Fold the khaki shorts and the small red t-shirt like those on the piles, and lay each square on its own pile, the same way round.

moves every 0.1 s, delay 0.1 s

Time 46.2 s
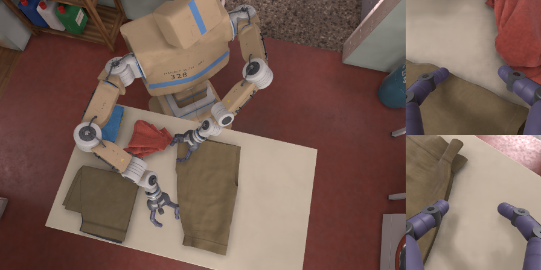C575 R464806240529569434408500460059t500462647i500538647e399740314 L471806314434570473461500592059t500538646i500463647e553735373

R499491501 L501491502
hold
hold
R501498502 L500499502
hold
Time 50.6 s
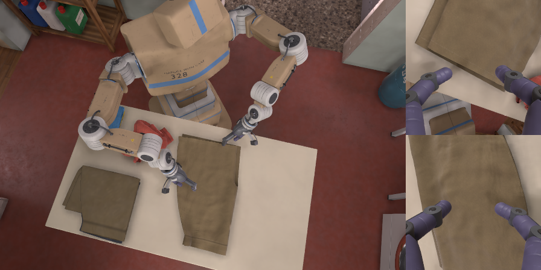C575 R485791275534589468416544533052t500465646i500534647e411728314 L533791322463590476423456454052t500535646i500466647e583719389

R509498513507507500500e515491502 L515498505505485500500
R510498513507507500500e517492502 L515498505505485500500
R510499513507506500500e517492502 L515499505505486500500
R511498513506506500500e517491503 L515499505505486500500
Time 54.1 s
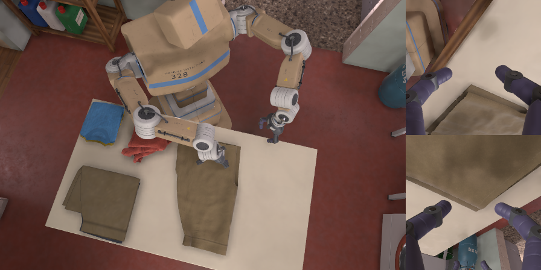C575 R522796308528595513457500590052t500465646i500534647e453726323 L570795331487599493543499410052t500535646i500466647e584718391

R497499501
hold
hold
L499499502 B500501498
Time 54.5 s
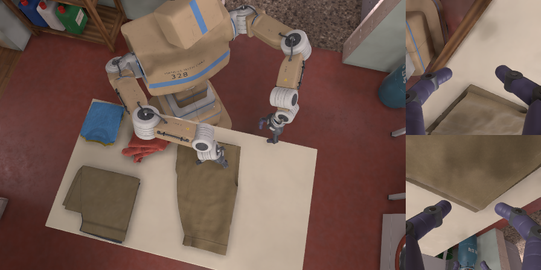C575 R521796308528595513457500590052t500465646i500534647e452726323 L570796331487599493543499410052t500535646i500466647e584718391

B502503491
B505508479
B509513467
B512517456
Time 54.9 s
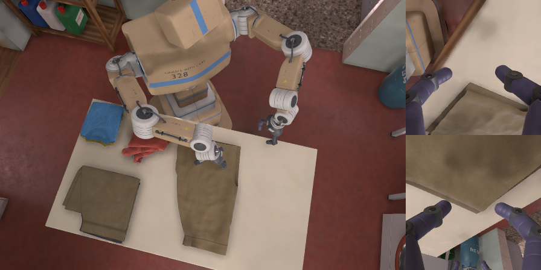C575 R519796306528595512460500591052t500465646i500534647e451726323 L569795328487599493540499409052t500535646i500466647e585718387

B514520446
B517524436
B519526431
B520527428
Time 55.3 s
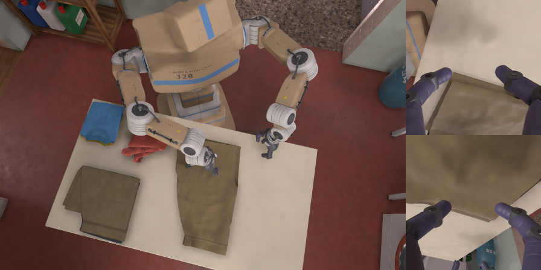C575 R510796298530595507477500597052t500465646i500534647e445726328 L562796311486599496523499403052t500535646i500466647e589718363

B521528424
B520528423
B520528424
B519527428
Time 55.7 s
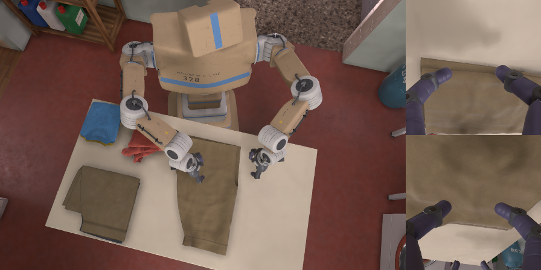C575 R496796291531595500500500600052t500465646i500534647e439726335 L550796291486599499500499400052t500535646i500466647e588718336

B518525435
B515521444
B513518452
B510514463
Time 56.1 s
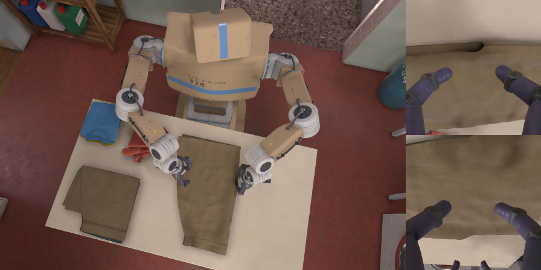C575 R483796287530595494519500598052t500465646i500534647e436726341 L536796277486599502481499402052t500535646i500466647e582718315

B506509475
B503505487
hold
hold
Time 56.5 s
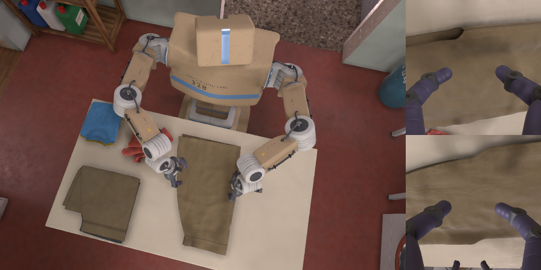C575 R479796287530595492525500597052t500465646i500534647e435726343 L531796273486599503475499403052t500535646i500466647e580718310

hold
L500500501
R500505501 L500505501
R499511500 L499512500
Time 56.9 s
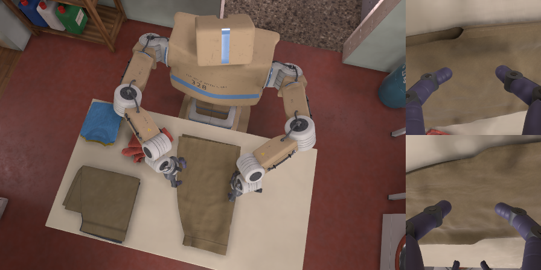C575 R479796287530595492525500597052t500465646i500534647e436726343 L531796273486599503475499403052t500535646i500466647e580719310

R499518499 L499519500
R499523499 L499523500
R499526500 L498525500
R499524501 L498524501
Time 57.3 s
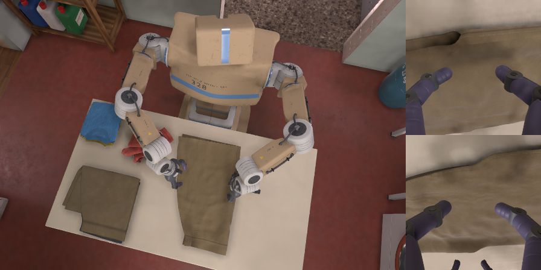C575 R478805286530595493525499597052t500465646i500534647e435732341 L530805273486599503475500403052t500535646i500466647e580725307

R500520502 L499519502
R500514502 L500512502
R500507502 L500506502
hold
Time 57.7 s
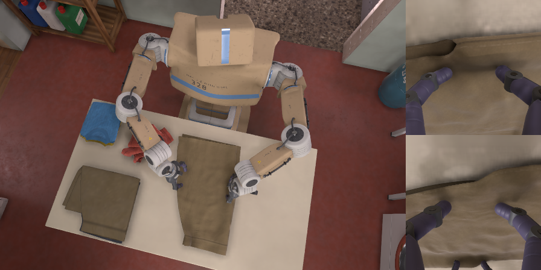C575 R478813286530595493525500597052t500465646i500534647e434737340 L530813273486599503475499403052t500535646i500466647e580729306

hold
R500499502
hold
hold
L500498501
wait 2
L500499501
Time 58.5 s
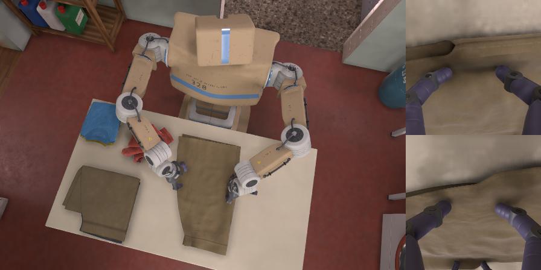C575 R478814286530595493525500597052t500465646i500534647e434737340 L530813272486599503475499403052t500535646i500466647e580729306

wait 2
R500499502 L500499502
R500501502 L500500502
R501502502 L499502502
R501502502 L499502502
R501502501 L500502502
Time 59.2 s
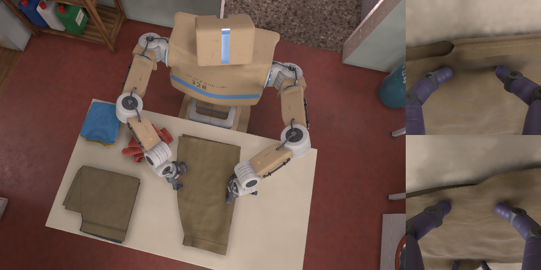C575 R479814286530595493525500597052t500465646i500534647e434737340 L530814272486599503475499403052t500535646i500466647e580729306

L500502502
R500501502 L500502502
R500501502 L500502501
R501501502 Li500499500
